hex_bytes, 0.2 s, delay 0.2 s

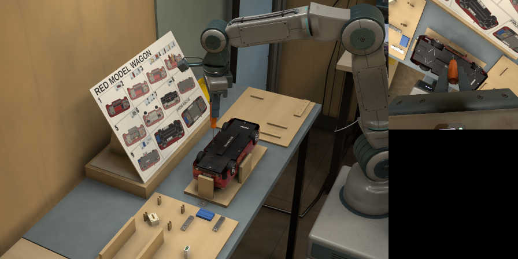R 44 771 1211, -1 100 0, -14 0 99, 17. Camera 983, -1 57 82, 100 2 0

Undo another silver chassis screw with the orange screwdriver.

80880B7FF7F37EF24DFF0
